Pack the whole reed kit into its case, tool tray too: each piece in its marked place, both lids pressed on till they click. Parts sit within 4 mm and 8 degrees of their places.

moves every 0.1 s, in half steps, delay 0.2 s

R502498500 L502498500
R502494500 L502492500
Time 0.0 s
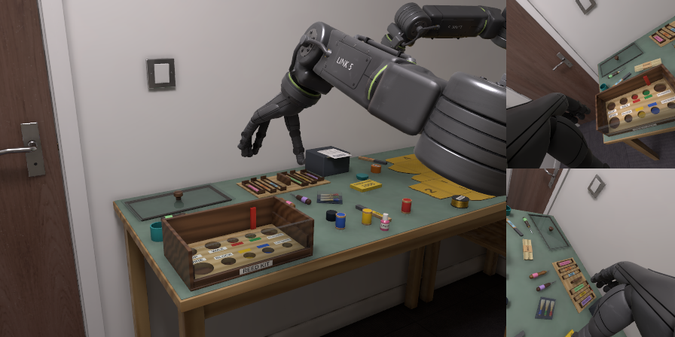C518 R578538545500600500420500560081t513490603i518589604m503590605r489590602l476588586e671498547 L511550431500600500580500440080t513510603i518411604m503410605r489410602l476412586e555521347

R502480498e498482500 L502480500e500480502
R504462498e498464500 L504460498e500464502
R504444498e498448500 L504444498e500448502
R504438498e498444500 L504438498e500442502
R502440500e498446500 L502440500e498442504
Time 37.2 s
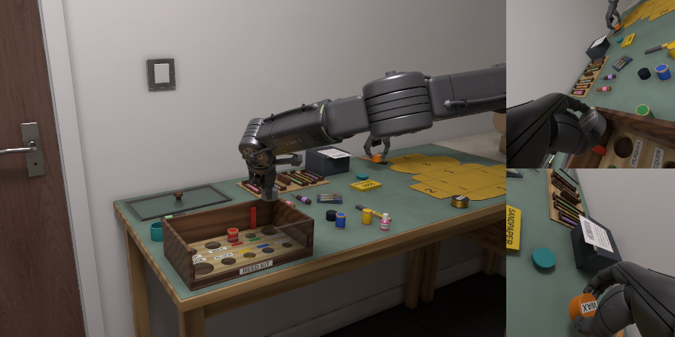C518 R611607627504599513404500527030t513519604i520561605m505562605r491536547l482535543e699538592 L509593490502599511492511401011t515460602i519408603m505464562r492466555l482467550e558527418

L504510500498494502500
L506526501498490502500
L506548499498490502500
L504564498
L502574498
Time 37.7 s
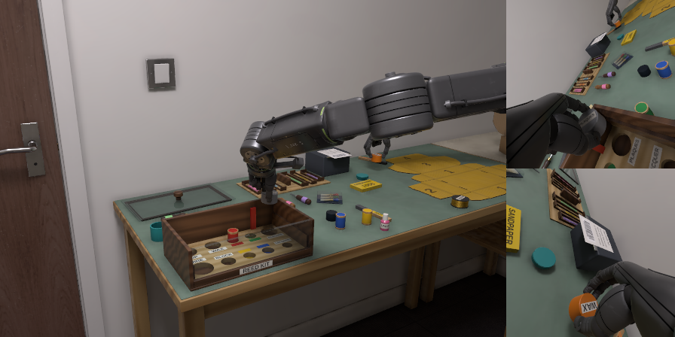C518 R612607627504599513404500527030t513519604i520561605m505562605r491536547l482535543e699538592 L510596490501600510496510401011t515460602i519408603m505464562r492466555l482467550e558528417

L502576500
L502566498
L504552500
L504530498
Le502520504
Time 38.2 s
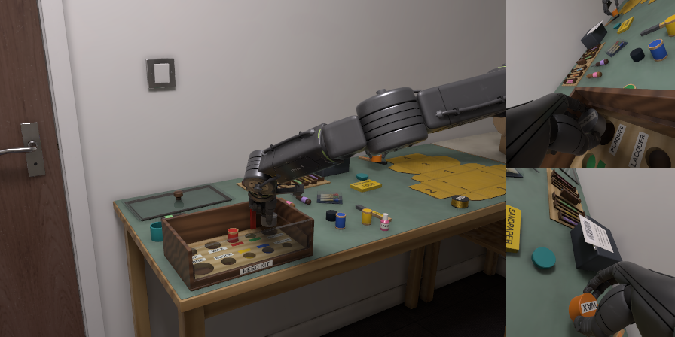C518 R611607627504599513404500527030t513519604i520561605m505562605r491536547l482535543e699538592 L510611490501600509497509400011t515460602i519408603m505464562r492466555l482467550e557535422

L502502498
hold
hold
hold
Rt502510498m501494499 L502504500
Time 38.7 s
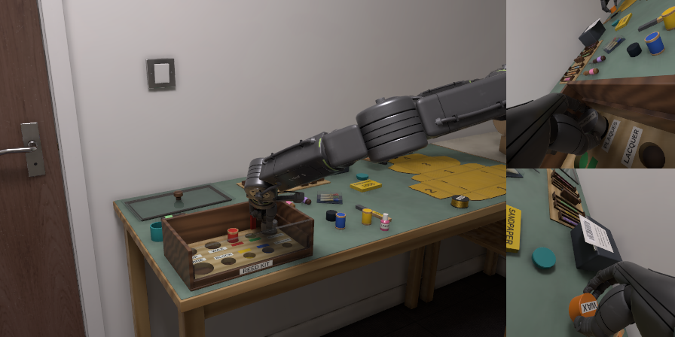C518 R612607627504599513404500527030t513519604i520561605m505562605r491536547l482535543e699538592 L510613490500600509497509400011t515460602i519408603m505464562r492466555l482467550e558537422

L502512500502500500500
L502516500
L502516500
L502510498500500500500
hold
Lt501499499
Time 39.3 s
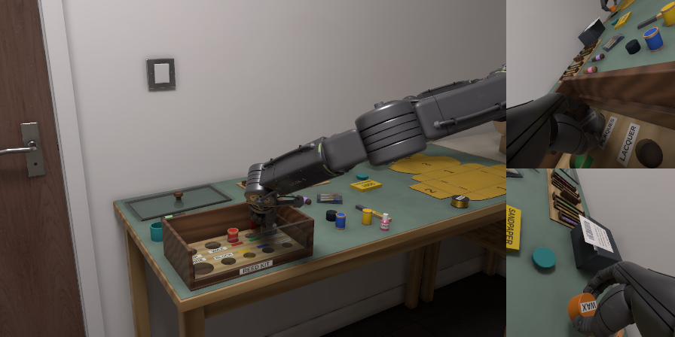C518 R612607626504599513404500527030t514519604i520561605m506562605r491536547l482535543e699538592 L510616490500599510497510401011t515460602i519408603m505464562r492466555l482467550e558539423

Lt501501500
hold
Lt502501500
Lt501500500i500502501
Lt500499500i500499500
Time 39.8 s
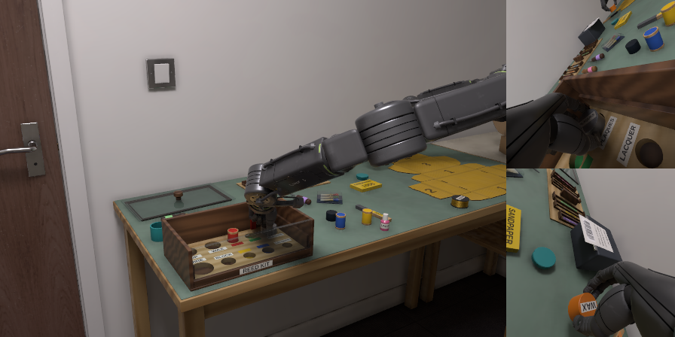C518 R612607627504599513404500527030t514519604i520561605m506562605r491536547l482535543e699538592 L510616490501599510497510401012t515461602i519408603m505464562r492466555l482467550e558539423

Rt499510497i499496499 L504500498t500501500
Lt500502500
Lt500503501
L502500498t500504501
L502498498t499521503i497501500
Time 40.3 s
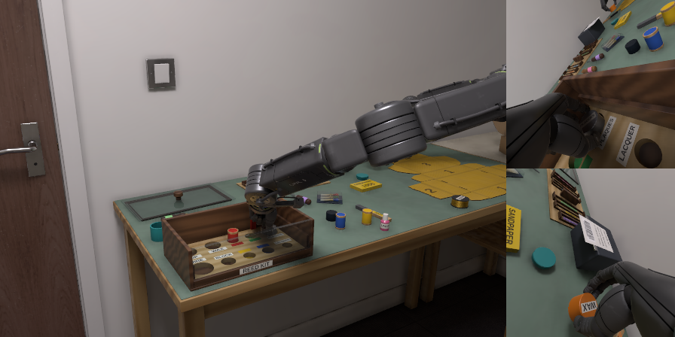C518 R612607627504599513404500527030t513519604i520561605m506562605r491536547l482535543e699538592 L510616490501599510497510401012t515461601i519408603m505464562r492466555l482467550e558539423

L502494498t498539503i495502500
L502482498t498555499
L502466496t499557491
L500442496t499546485i498498499
L502408500t499508497
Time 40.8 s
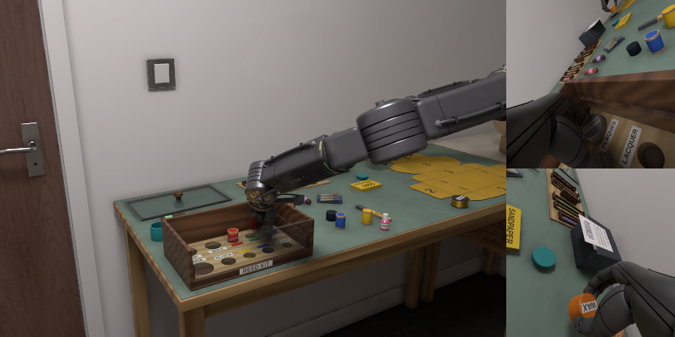C518 R612607627504599513404500527030t513519604i520561605m506562605r491536547l482535543e699538592 L510614490501600510497510401060t514511603i514414605m505464562r492466555l482467550e558538422

L512388501t499489505
L530386507498502500500t499487506
L555414511496506500500t500491504
L587456519494508499500
L610490525492510499500t500498501
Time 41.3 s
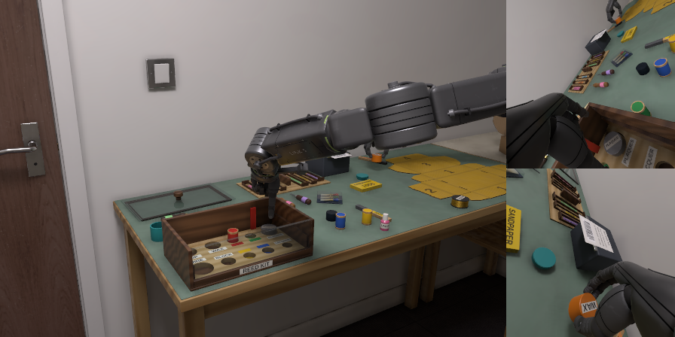C518 R612607626504599513404500527030t513519604i520561605m506562605r491536547l482535543e699538592 L514594491500600509496509400062t513513602i513413605m505464562r492466555l482467550e559529414

L624508531492512499500
Rt501510498i499497500m499494498 L628514531492512499500
L628514531492512501500
L628514529492512501500
L628514529492512499500e493496513
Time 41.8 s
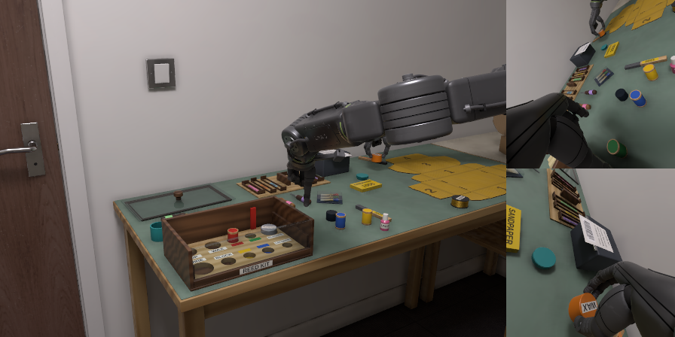C518 R612607627504599513404500527030t513519604i520561605m505562605r491536547l482535543e699538592 L538594497500600503488503401060t513511603i513413605m505464562r492466555l482467550e562527408

L628514529492512499500
L628514531492512499500
L628514531492512501500
L628514529492512501500
L622514526492512501500
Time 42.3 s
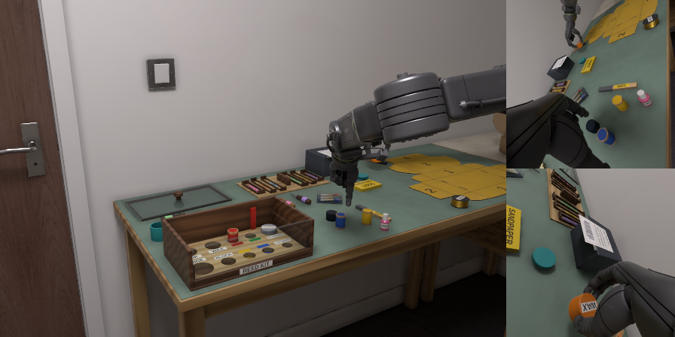C518 R612607627504599513404500527030t514519604i519561606m505562605r491536547l482535543e699538592 L565597503499600496480496402060t513511603i513413605m505464562r492466555l482467550e560527412

L610512525494510501500
L583508519496508500500
L549504510498504500500
hold
hold
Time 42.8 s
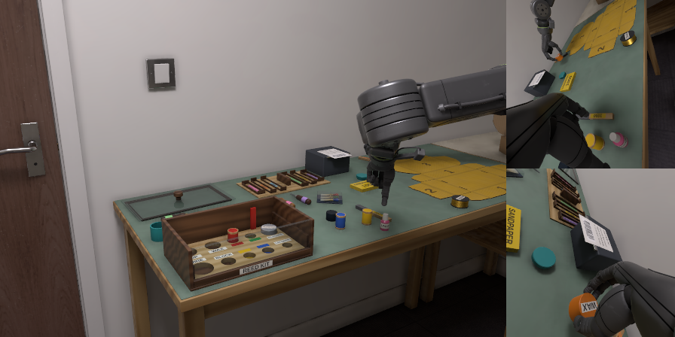C518 R612607627504599513404500527030t514519604i519561606m505562605r491536547l482535543e699538592 L585600508497600492473492404060t513511603i513413605m505464562r492466555l482467550e557531422

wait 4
L500500500
Rt499510498
hold
hold
hold
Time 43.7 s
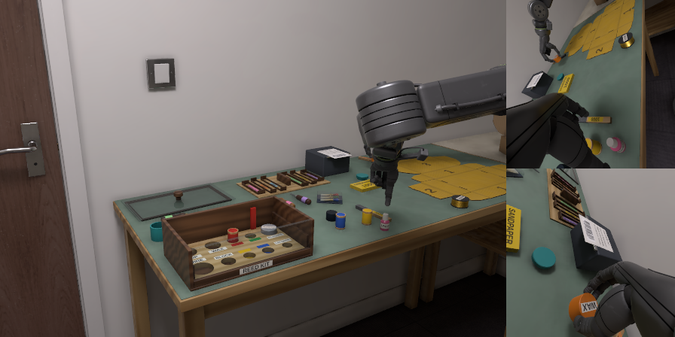C518 R612607627504599513404500527030t513519604i519561606m505562605r491536547l482535543e699538592 L586600508498600492473492404060t513511603i513413605m505464562r492466555l482467550e557531422

Li501498499m500500503
Li504498500m499496519
Li506498500m499477537
Li506497500m499456538
Lm500453523
